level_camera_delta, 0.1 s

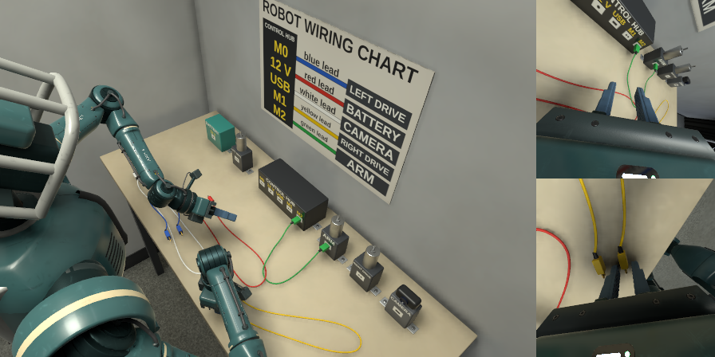R -132 935 472, 0 100 -2, -29 -2 -96, 22. L -118 831 695, 81 58 11, 50 -57 -65, 34. Base. Camera 954, 0 70 72, 100 0 0

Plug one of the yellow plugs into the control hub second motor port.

R500500500500500500478 L500500500
